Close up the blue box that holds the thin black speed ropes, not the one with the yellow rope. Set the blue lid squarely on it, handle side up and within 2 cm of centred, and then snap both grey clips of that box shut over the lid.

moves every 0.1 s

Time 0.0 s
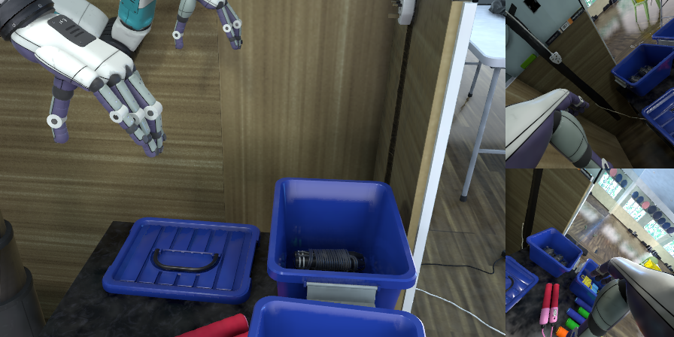C529 R459559371500600500599500486093t515490622i521603619m504605623r487605619l472601598e367547344 L479563484500600500401500514093t515510622i521397619m504395623r487394619l472398598e423576532

hold
R500502500 L500502500
R500509500e501512501 L500509500e500509500
R500517500e502522501 L500517500e501517501
R500524501e501526501 L500524500e501522504
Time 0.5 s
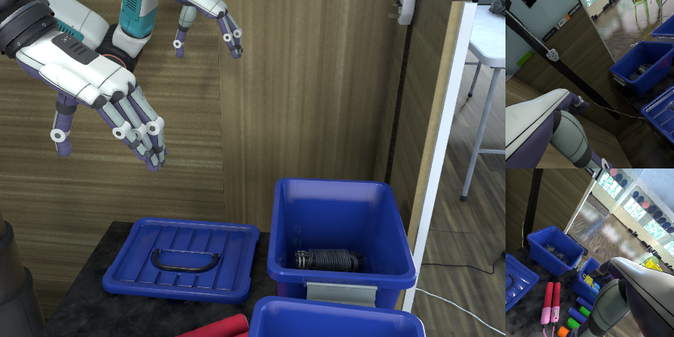C529 R460565371500600500599500486093t515490622i521603619m504605623r487605619l472601598e367552345 L479569484500600500401500514093t515510622i521397619m504395623r487394619l472398598e423580532

R500525500e500525500 L500525500e501521506
R499523500e501524500 L499524500e501521506
R499519500e502522500 L499519500e503519504
R500519500e502522500 L500519500e504518504
R500520500e502523500 L500520501e504518505
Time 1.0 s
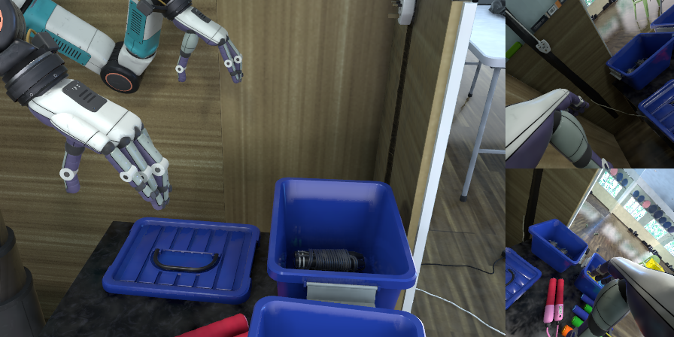C529 R460577371500600500599500486093t515490622i521603619m504605623r487605619l472601598e368565344 L479582484500600500401500515093t515510622i521397619m504395623r487394619l472398598e424592535

R499519500e502523500 L499518501e505517505
R499513501e504520500 L499512500e508515502
R500504501e504511500 Le506507501
hold
R500505502
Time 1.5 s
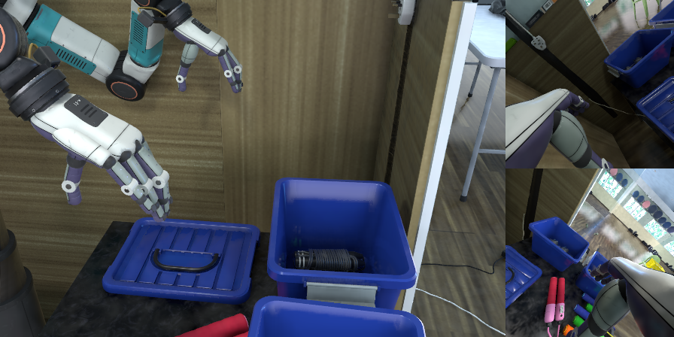C529 R459580370500600500599500486093t515490622i521603619m504605623r487605619l472601598e369572344 L479585483500600500401500515093t515510622i521397619m504395623r487394619l472398598e426597536

L500502502
hold
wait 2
L500500502
L502498501499500498500e503495508
R499499501 L506494499497499495500e505486520
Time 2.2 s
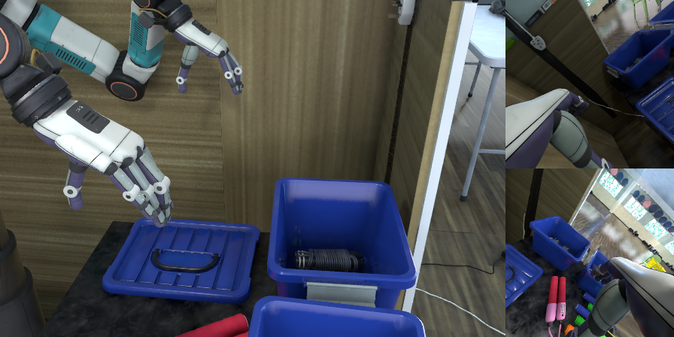C529 R459582370500600500599500486093t515490622i521603619m504605623r487605619l472601598e369572345 L479586482500600500401500515093t515510622i521397619m504395623r487394619l472398598e426597536

R500499503 L500499502499500500500
hold
hold
hold
hold
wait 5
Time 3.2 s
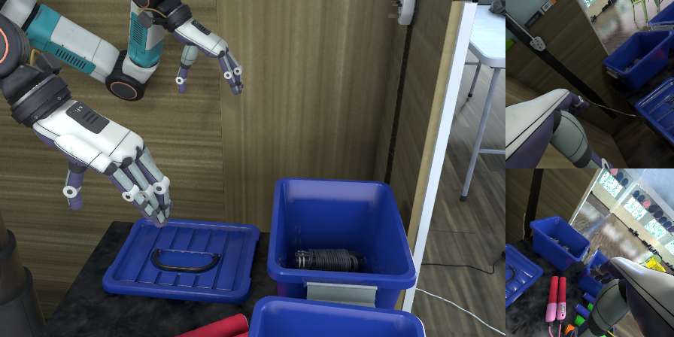C529 R459582371500600500599500486093t515490622i521603619m504605623r487605619l472601598e369572345 L479586482500600499401500515093t515510622i521397619m504395623r487394619l472398598e426597536

L509491485499500492500
L517481469498500485500
L520471463498500482500
L521465467498500481500
L521460475498500481500
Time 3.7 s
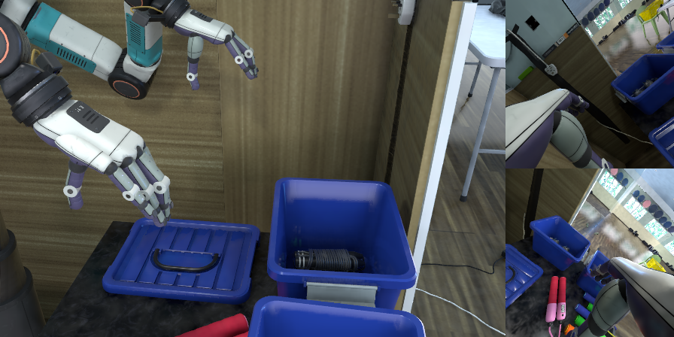C529 R459582371500600500599500486093t515490622i521603619m504605623r487605619l472601598e369572344 L488574468524597496404525515093t515510622i521397619m504395623r487394619l472398598e431592528

L520457481498500482500
L516457484498500484500
L513461488498500487500
L507476494498500492500
R500499500 L502492499
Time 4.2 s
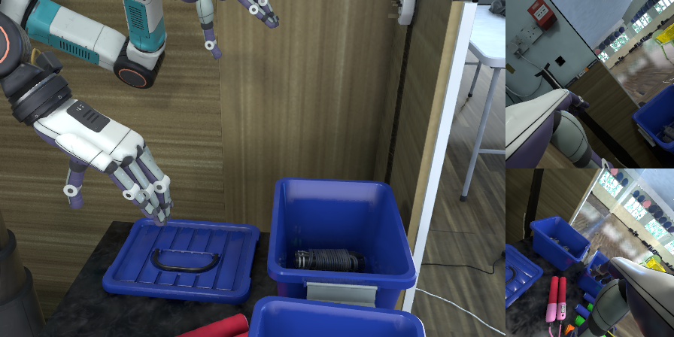C529 R459582371500600500599500486093t515490622i521603619m504605623r487605619l472601598e369572344 L497554460548587493414548513093t515510622i521397619m504395623r487394619l472398598e436584522

hold
hold
hold
Ri499500500m500494501r500499500
Ri497500500m500474499r500482503l500494503
Ri495500500m501446484r501452496l501474507
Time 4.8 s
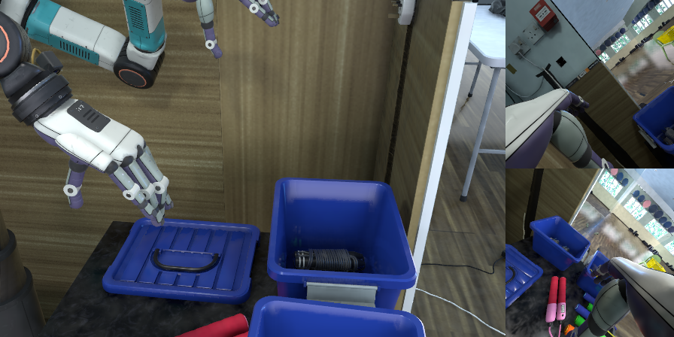C529 R460582371500600500599500486092t515490622i519603619m504590624r487596622l472599600e369572344 L497554460548587492414549513093t515510622i521397619m504395623r487394619l472398598e436584522

Rm502441468r502437476l507445495
Ri497500500m502458466r503446462l509440475
Rm501481477r503470462l508457467
Rm501494490r501490481l504483476
Rm500498496r501498494l503496489
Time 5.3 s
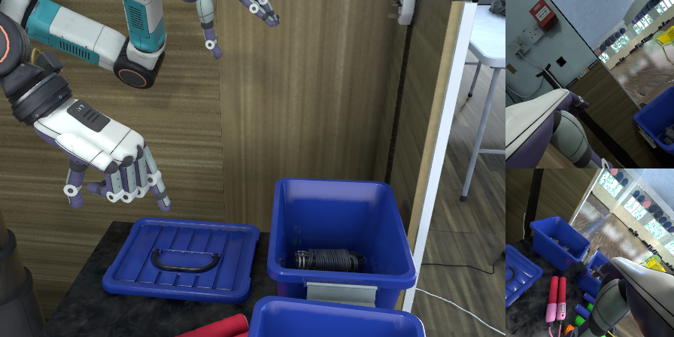C529 R460582371500600500599500486065t515490622i516603619m506537588r491532582l481534574e369572344 L497554460548587492414549513093t515510622i521397619m504395623r487394619l472398598e436584522

R500501502500499500500t500502500i500499500r500499495l502499495
R501506510500494500500t500505500i500496501
R502512519500488500500t500509500i500493502
R504516525500484500500t500510500i500491503
R504518527500483500500t500510499i499490501
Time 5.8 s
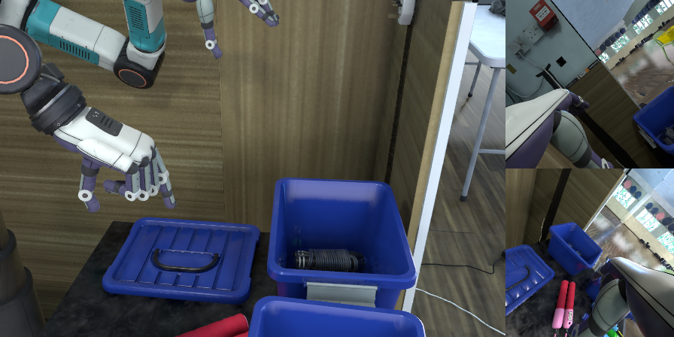C529 R461587379500600500600500505051t515500622i516595621m506536587r491532579l482533570e370575346 L497554460548587492414549513093t515510622i521397619m504395623r487394619l472398598e436584522

R504519527500482500500t500511493i499489494
R504520526500482500500t500511487i500489488
R504521526501482500500t500509487i501489485
R504521525501482500500t501509490i502490489
R503522524500482500500t501510493i501489494
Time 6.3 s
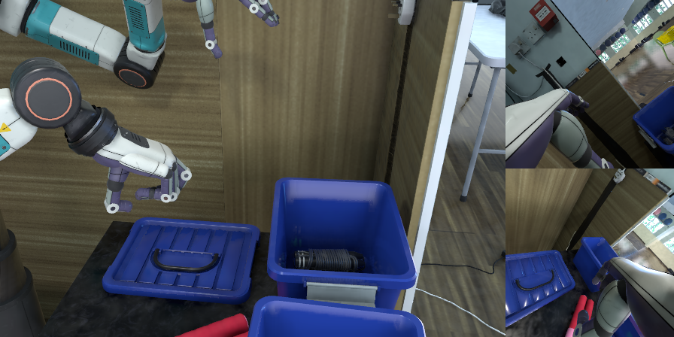C529 R464599393499600500592501538027t516515608i516578606m506536587r491532579l482533570e374582350 L497554460548587492414549513093t515510622i521397619m504395623r487394619l472398598e436584522

R503523523500483499500t501511495i501490498
R503524523500483499500t501511497i500494499
R504525522500482500500t501504499i501495500
R503526521500482500500t501503500i501495500
R503526519501482500500t500501500
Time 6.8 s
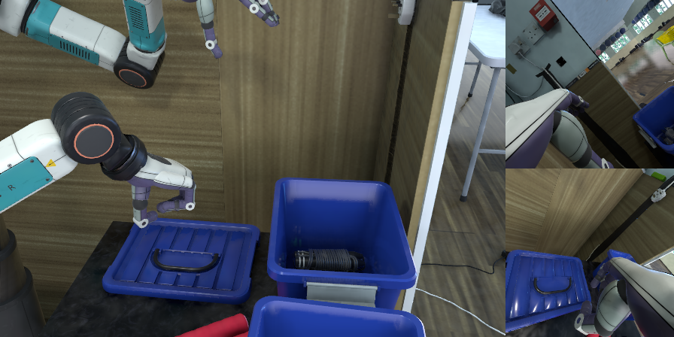C529 R466613405500600500575500567011t517526604i518568605m506536587r491532579l482533570e378588356 L497554460548587492414549513093t515510622i521397619m504395623r487394619l472398598e436584522

R502527518501483500500t500502500
R503528517500483500500t500501500
R502529516500482500500t500502499i500496498m500500499r500499498l501500500
R502529514500482500500t500499500i499500500m501500500r500500499l500500501
R502530512500482499500t500501500i500501500
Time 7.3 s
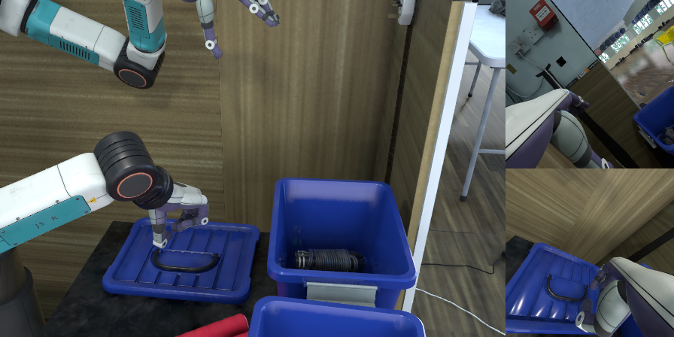C529 R468629414500600500548500588008t517528604i518565605m506536586r491531578l482532570e384594363 L497554460548587492414549513093t515510622i521397619m504395623r487394619l472398598e436584522

R501531511500482499500m500500501l500500501
R501532509500483500500i500501500
R501531507500483500500
R500528504500484500500
R500523502500487500500
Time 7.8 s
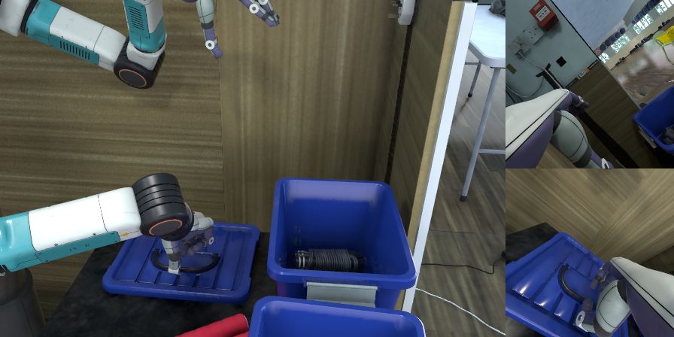C529 R468645418500600500518500598007t517529604i518566605m506536587r491532578l482532570e390598371 L497554460548587492414549513093t515510622i521397619m504395623r487394619l472398598e436584522

R500513501500493500500
hold
hold
hold
hold
R499501500
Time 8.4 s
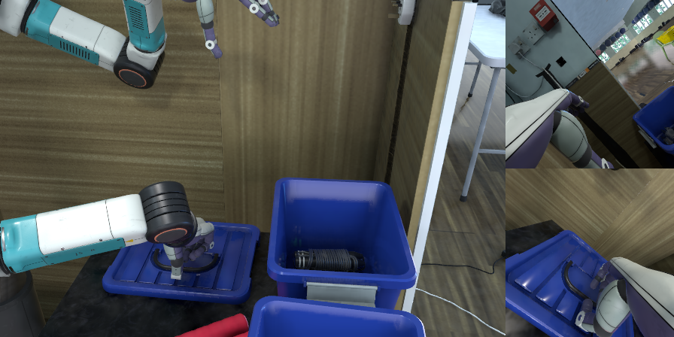C529 R468648418500600500515500599007t517529604i518566605m506536587r491532578l482532570e391598373 L497554460548587492414549513093t515510622i521397619m504395623r487394619l472398598e436584522

R499503500
R499505500
R500505500
R500505500
R500505500
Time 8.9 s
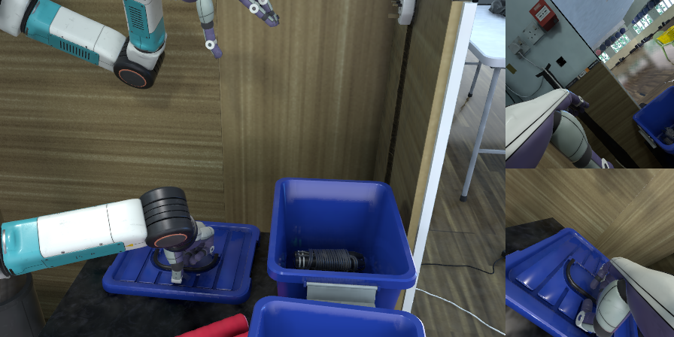C529 R468650418500600500515500599007t517529604i518566605m506536587r491532578l482532570e391599373 L497554460548587492414549513093t515510622i521397619m504395623r487394619l472398598e436584522

R499506500
R499506500
R500505500
R500506500 L500499500
R500500500500500500500 L500500500
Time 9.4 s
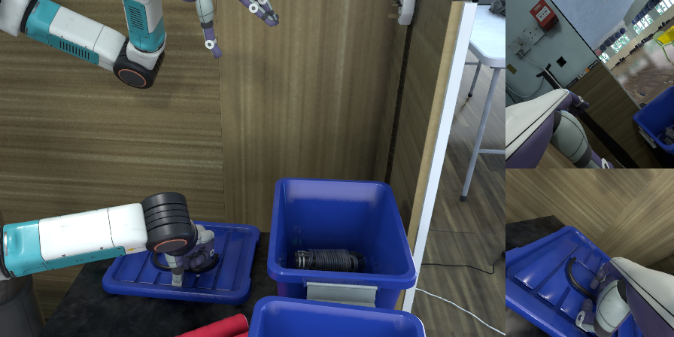C529 R468652418500600501515499599007t517529604i518565604m506536587r491532578l482532570e391600374 L497554460548587492414549513093t515510622i521397619m504395623r487394619l472398598e436584522

Ri499501502
Ri499501502
hold
Ri499502502
hold
R500501499499500500500i499501501
R499501499t500504500i500497500
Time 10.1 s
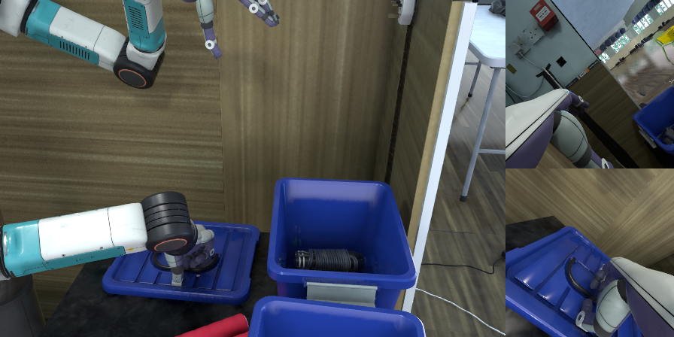C529 R468652418500600501514499599007t517529604i518566605m506536587r491532578l482532570e391599374 L497554460548587492414549513093t515510622i521397619m504395623r487394619l472398598e436584522

Rt500505500i501495499
hold
Rt500503500i501495499
Ri500496499
R500500500t500502500i500496500
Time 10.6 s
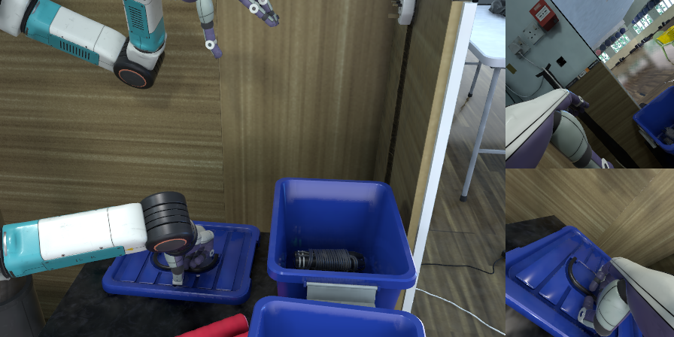C529 R468652418500600500515500599000t517535604i519559604m506536587r491532578l482532570e391599374 L497554460548587492414549513093t515510622i521397619m504395623r487394619l472398598e436584522

Rt500502500i500496499
R500501500t500503500i500500501
Rt500504500i500501500
R500502500
Rt501506496i501492495m500499498r500499497l501500499
Rt502512492i503485491m500498496r500499496l501499496
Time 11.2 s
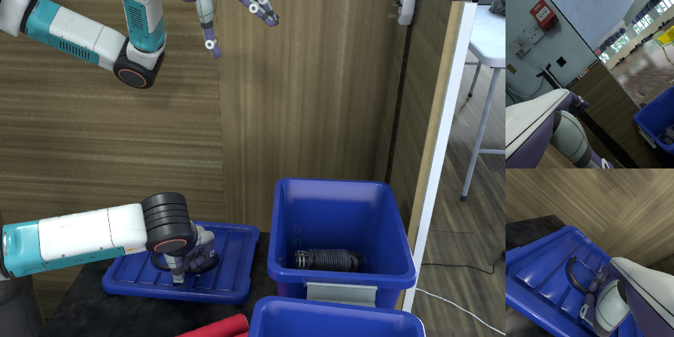C529 R468652418500600500515500599000t517539603i519557603m506536587r491532578l482532570e391599374 L497554460548587492414549513093t515510622i521397619m504395623r487394619l472398598e436584522

Rt503517488i505481487m500498496l502499496
R499502500i504484488m500498496r500499496l502499496
Rt503519488i504484488m500498496r500499496l502500496
Rm500498496r500499496l501500496
Rm500499496r500499496l501499496
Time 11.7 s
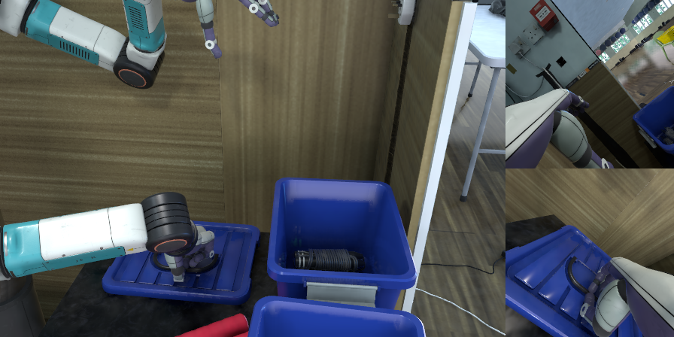C529 R468652418500600500515500599000t518540603i520554602m506533580r491530573l483531563e391600374 L497554460548587492414549513093t515510622i521397619m504395623r487394619l472398598e436584522

Rm500499496r500499496l501499496
Rm500499496r500499496l501500496
Rm500499496r500499496
R500500500m500499496r500500496
R500498500r500500496l500500499
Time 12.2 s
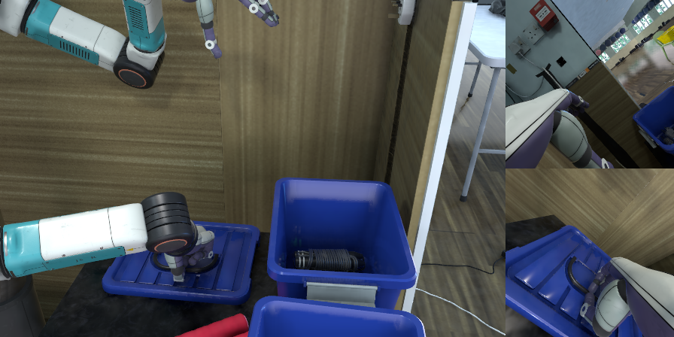C529 R468652418500600500515500599000t518540603i520554602m507531574r491529568l484531558e391599374 L497554460548587492414549513093t515510622i521397619m504395623r487394619l472398598e436584522

R499496500m500500497r500500496l500500499
R497488500
R495480501
R493474501t502518486i504483486m500501498r500500497
R489472501
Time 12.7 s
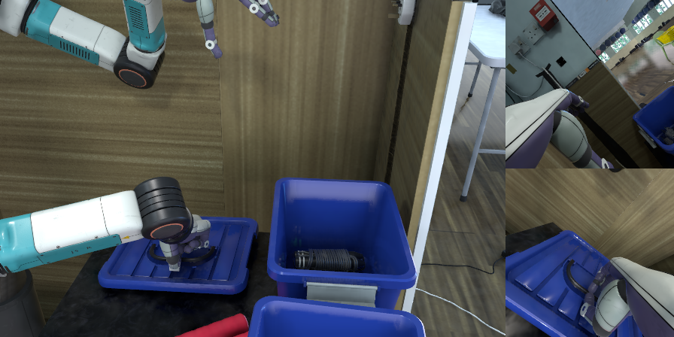C529 R467645418500600500515500599000t518540603i519554603m507532571r492529565l483531556e389598371 L497554460548587492414549513093t515510622i521397619m504395623r487394619l472398598e436584522

R490478501
hold
hold
R500497500
R498485500501506500500
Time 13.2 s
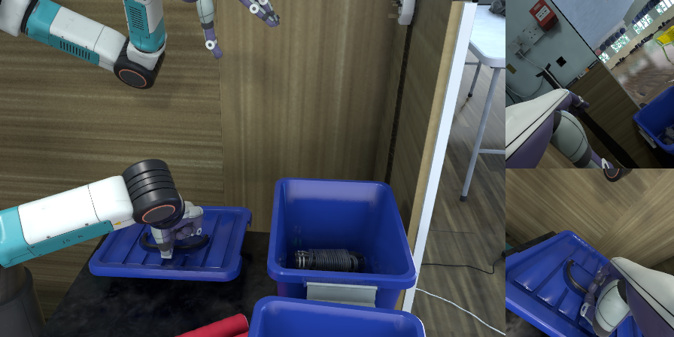C529 R464639418500600500515500599000t518540604i520555603m507532570r492528565l483531556e388597369 L497554460548587492414549513093t515510622i521397619m504395623r487394619l472398598e436584522

R495472501501512500500
R493463501501516500500
R492458502501518500500
R493456502501518500500
R494456502501518500500
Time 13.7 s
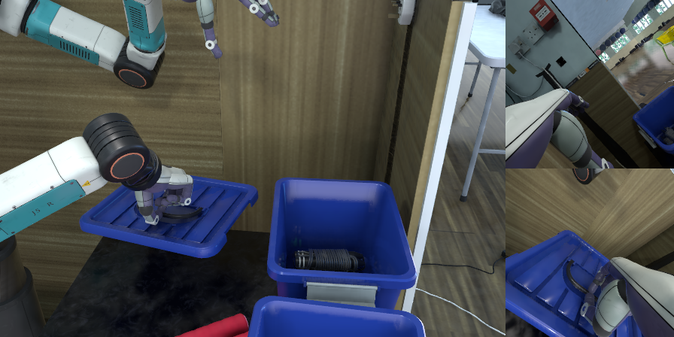C529 R461619419500600501543499591000t518540604i520555603m507532570r492528565l483531556e383593362 L497554460548587492414549513093t515510622i521397619m504395623r487394619l472398598e436584522

R497457502501519501500
R501458501501519501500
R511464497501519500500
R521471494501519500500
R529482492501519500500
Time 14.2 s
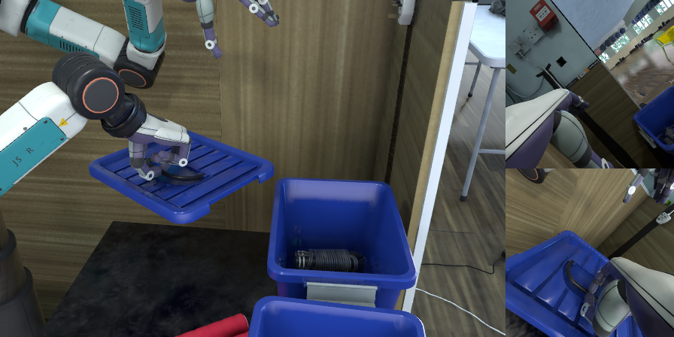C529 R465599418500600503572498570000t518540604i520555603m507532570r492528565l483531556e387587360 L497554460548587492414549513093t515510622i521397619m504395623r487394619l472398598e436584522

R534491491501519500500
R535497491501518500500
R536500491500518500500
R537503491500519500500
R537504492501519499500
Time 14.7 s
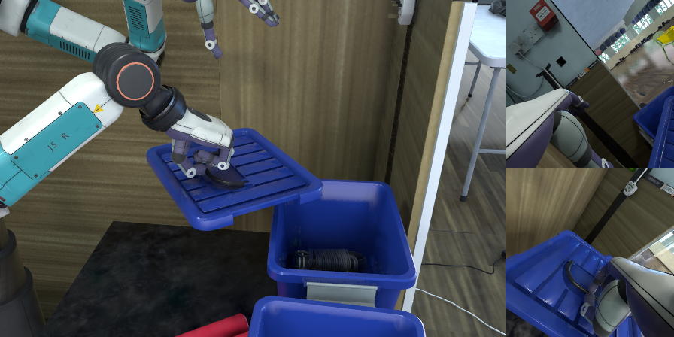C529 R484598413500600504592498540000t518540604i520555603m507532570r492528565l483531556e397585366 L497554460548587492414549513093t515510622i521397619m504395623r487394619l472398598e436584522

R537506492501519499500
R537506491500519499500
R538507492500519499500
R538507492500519499500
R538508492500518500500
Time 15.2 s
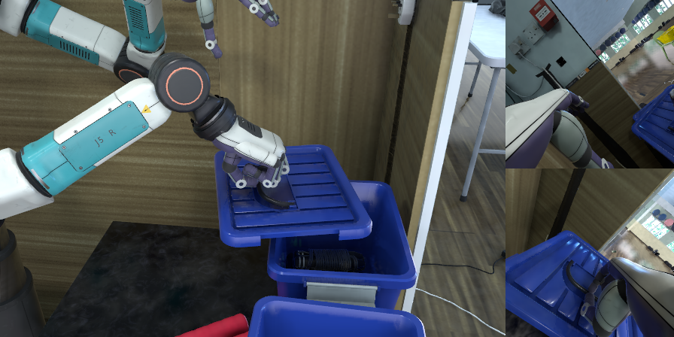C529 R505601407502600505600498505000t518540604i520555603m507532570r492528565l483531556e407583376 L497554460548587492414549513093t515510622i521397619m504395623r487394619l472398598e436584522

R538509492500517500500
R533508492499511499500
R526506493
R515503495
R505501498500500499500
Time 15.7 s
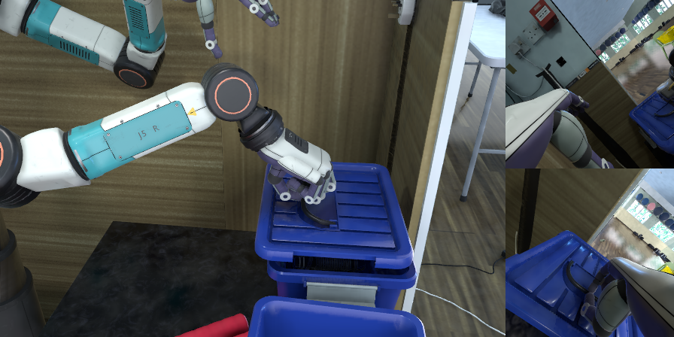C529 R520605403502600505599498489000t518540604i520555603m507532570r492528565l483531556e417577387 L497554460548587492414549513093t515510622i521397619m504395623r487394619l472398598e436584522

hold
hold
hold
R503506501498500498500
R506512502
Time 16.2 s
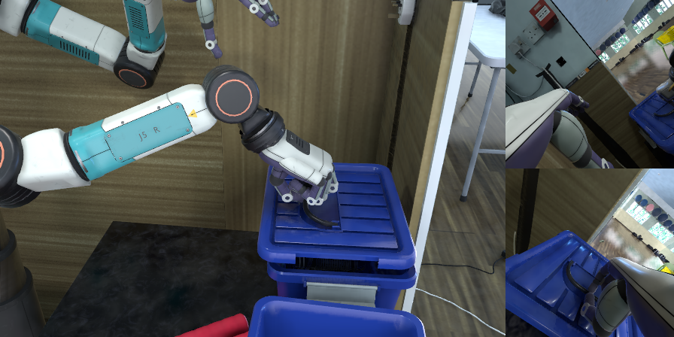C529 R521606403504600504599496489000t518540604i520555603m507532570r492528565l483531556e416578387 L497554460548587492414549513093t515510622i521397619m504395623r487394619l472398598e436584522

R504512502498500499500
R501508501499500499500
R500506500
R501504498501500500500
R502503497502500501500
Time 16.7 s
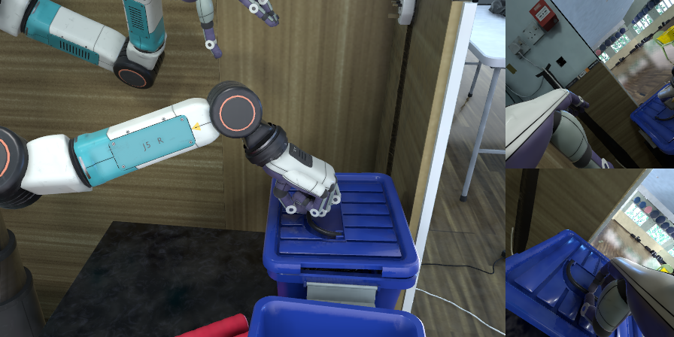C529 R523611403505600503599496489000t518540604i520554603m507532570r492528565l483531556e417579389 L497554460548587492414549513093t515510622i521397619m504395623r487394619l472398598e436584522

R503503495502500501500
R502506497501500501500
R500508499
R499506500
hold
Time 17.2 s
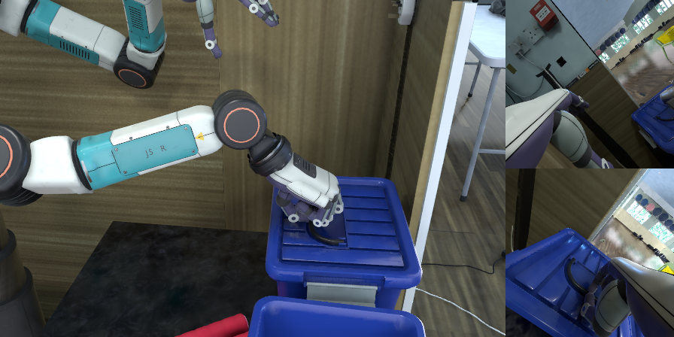C529 R523614402503600505599497489000t518540603i520554603m507532570r492528565l483531556e417579389 L497554460548587492414549513093t515510622i521397619m504395623r487394619l472398598e436584522

hold
Rt501510494i502491494r500500499
R499500500t500501500i500501500r500500499l500500499
Rt500499500r499500500l500500499
R499499500t500499500r499500500l500500501
R500498500t500499500i500501500r500501500l500500501
R500496500t500499500r501500500
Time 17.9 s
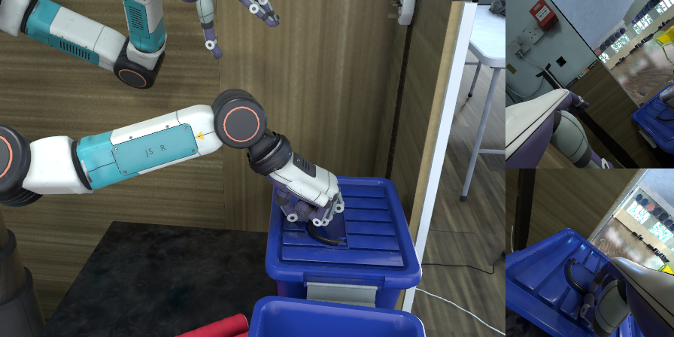C529 R523613402503600505599497488000t517538604i519556603m507532570r491529565l483531556e417579389 L497554460548587492414549513093t515510622i521397619m504395623r487394619l472398598e436584522

R500492500t500495501i499504501m500500501l500500501
R499487499500499499500t500491500i498508502m500500503r500500505l500499505
R497481493501498494500t499489500i498511502m500502511r500500506l500500509
R496478486503497488500t499489500i498512501m500501508r499502509l500500507
R495480480504496485500t499489502i499511500m500501508l500502508e478511471
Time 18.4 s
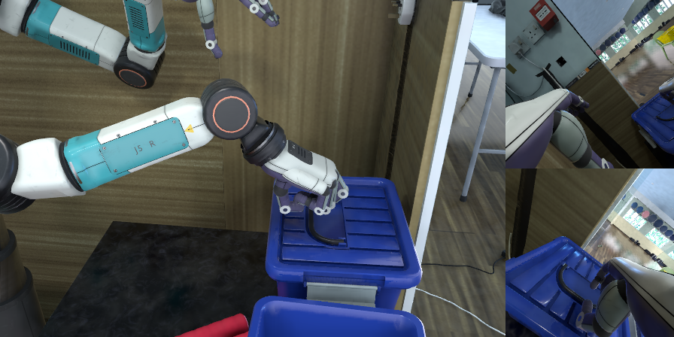C529 R523606399512599506599488491009t517527604i517568606m507533578r492529572l483530563e414580384 L497554460548587492414549513093t515510622i521397619m504395623r487394619l472398598e436584522

R494484477503496484500t499489503i499511500m500501506r499502505l500501506
R493487476503496484500t498488506i498511504m500503507r500501503l500501505
R493489475503496484500t499488510i499510508r500501502
R493491474503496484500t499489513i499511513l500501502
R493493474504496484500t500489511i500510512l500501502
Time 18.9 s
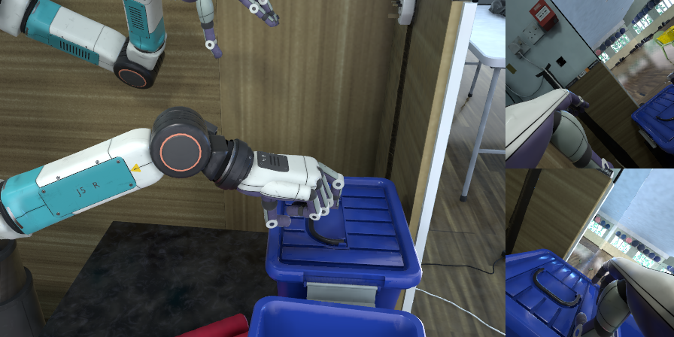C529 R520598386541591513591459497036t515509615i515584614m507536586r491531578l482532569e400587371 L497554460548587492414549513093t515510622i521397619m504395623r487394619l472398598e436584522

R494494475504496484500t500490506i500508508
R494496474503496485500t500488503i500508503
R494498474503495485500t499488501i500511498
R495501475503495484500t500490500i500510497
R497505478503496484500t500495500
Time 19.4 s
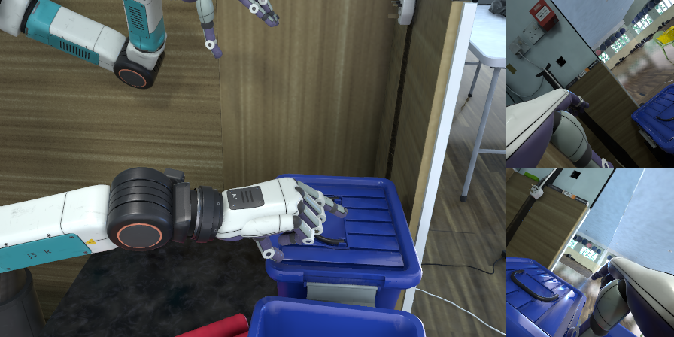C529 R518596372564574522576435502061t515492622i515600620m507536586r491532578l482532570e389590363 L497554460548587492414549513093t515510622i521397619m504395623r487394619l472398598e436584522

R501509482503497486500
R507520492503496491500
R513532503502495496500
R516532510501495499500
R515525513500496500500
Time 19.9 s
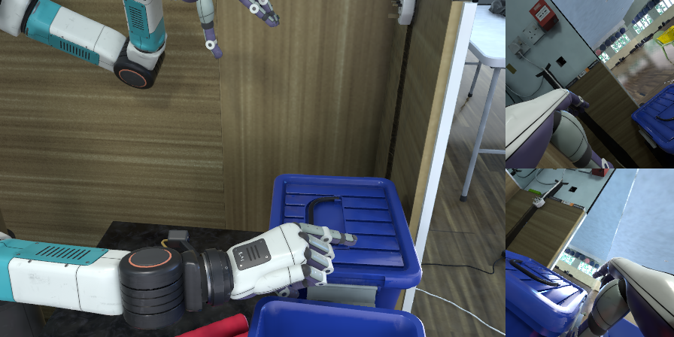C529 R523608370571563531565424504065t515490622i515603619m507536586r491532578l482532570e397596376 L497554460548587492414549513093t515510622i521397619m504395623r487394619l472398598e436584522

R514515509
R513506504
R509498498499503500500
R503496493498507500500
R499493489497511500500
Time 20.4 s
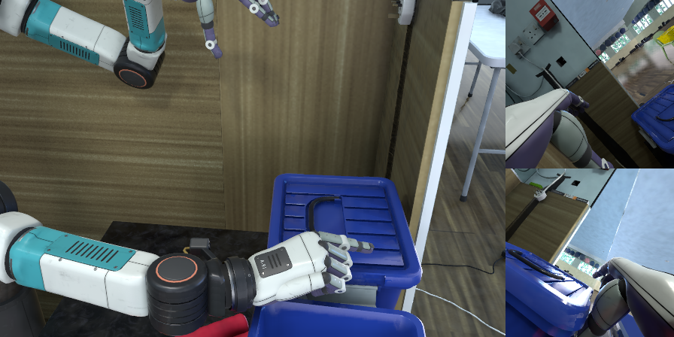C529 R528612371572564528566425503065t515490622i515603619m507536586r491532578l482532570e403594381 L497554460548587492414549513093t515510622i521397619m504395623r487394619l472398598e436584522

R498490488496513499500
R498487491495513499500
R498485495494512499500e486499482
R498484499495508499500e491497487
R499485502e497499495
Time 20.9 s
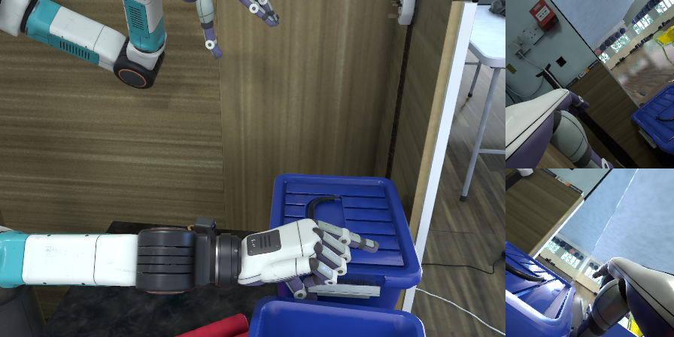C529 R527605366576564506564424496065t515490622i515603619m507536586r491532578l482532570e395596374 L497554460548587492414549513093t515510622i521397619m504395623r487394619l472398598e436584522

R500488504
R501492507
R500496506
hold
hold
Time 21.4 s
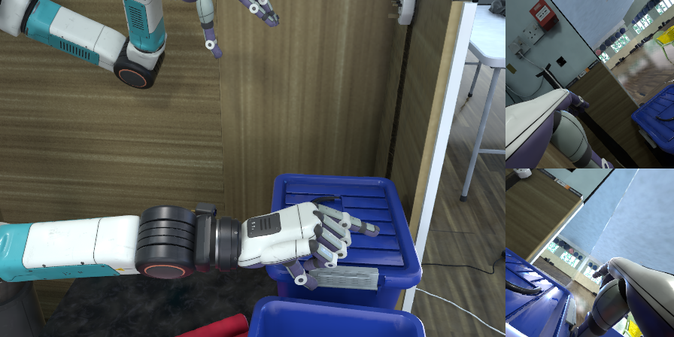C529 R528601368576564505564424496065t515490622i515603619m507536586r491532578l482532570e395597375 L497554460548587492414549513093t515510622i521397619m504395623r487394619l472398598e436584522

R498494499
R496487499
R495481509498500500500
R494479522496501500500
R494482536494503500500
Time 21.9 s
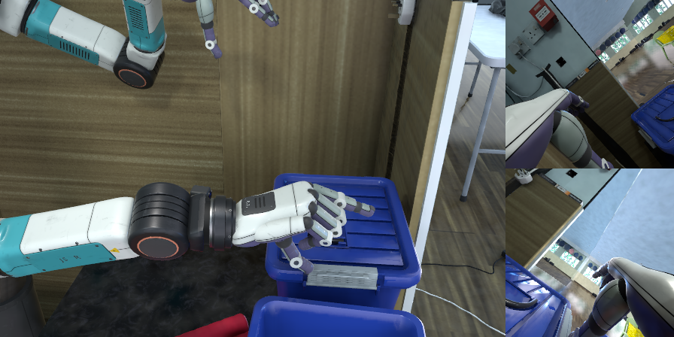C529 R526595372576564503565424498065t512490622i515603619m507536586r491532578l482532570e395600379 L497554460548587492414549513093t515510622i521397619m504395623r487394619l472398598e436584522

R494487545494504500500
R495493548494504500500
R496496548493503500500e503516543
R497498549493503501500e501511532
R497499550493503501500e501507524
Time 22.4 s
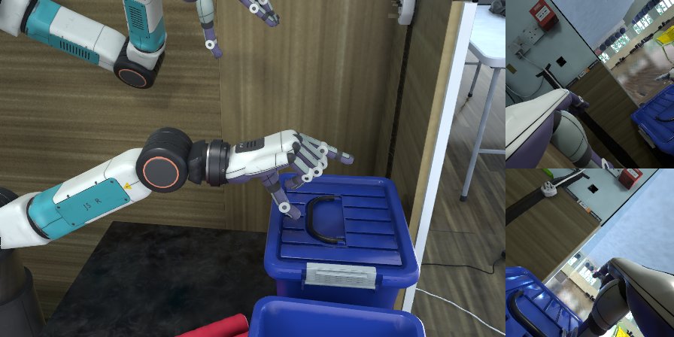C529 R524591397576565491565424503065t515490622i515603619m507536586r491532578l482532570e397610401 L497554460548587492414549513093t515510622i521397619m504395623r487394619l472398598e436584522

R498501550493503500500e501505521
R498502550493503500500e502503519
R498504550494503500500e503501516
R499505550494503500500e505498515
R500507550493503500500e508495513
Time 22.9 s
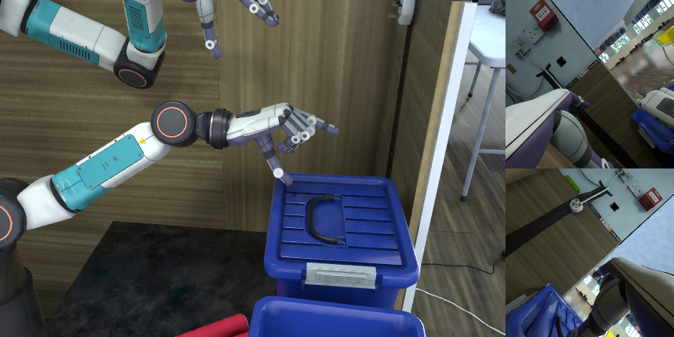C529 R524592424574563479566425508065t515490622i515603619m507536586r491532578l482532570e399611411 L497554460548587492414549513093t515510622i521397619m504395623r487394619l472398598e436584522

R501509549493503501500e511493511
R504513545493502501500e514490510
R507519538494502500500e513490513
R511528519494502500500e508493513
R514536500494502501500e504496509
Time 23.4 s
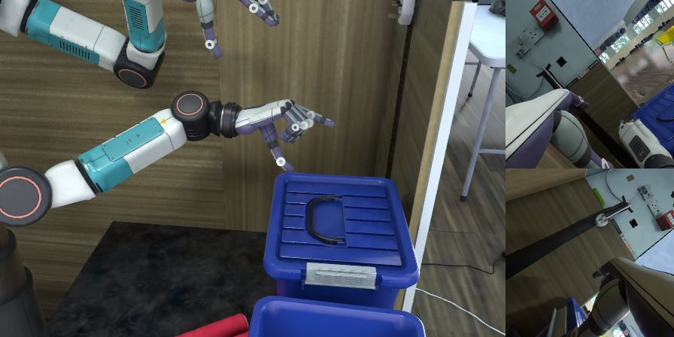C529 R527602444572561467567427514064t515490622i515603619m507536586r491532578l482532570e405607418 L497554460548587492414549513093t515510622i521397619m504395623r487394619l472398598e436584522

R514533488495501501500
R513524486497500501500
R512512490
R512503495
R508498501503499499500
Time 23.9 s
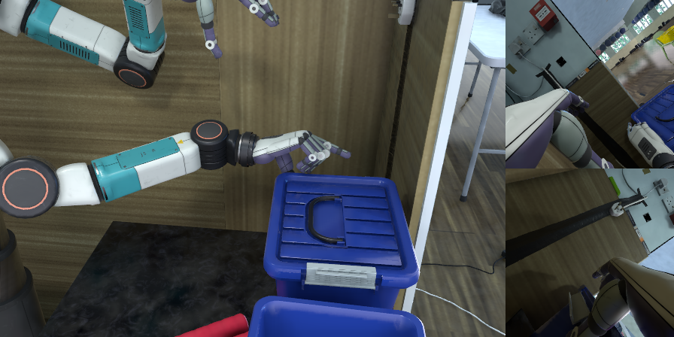C529 R535613439571560463568429517064t515490622i515603619m507536586r491532578l482532570e408604419 L497554460548587492414549513093t515510622i521397619m504395623r487394619l472398598e436584522

R503494505506498499500
R500491506509497499500
R499488506510496499500
R499486504510496499500
R499484502509497499500
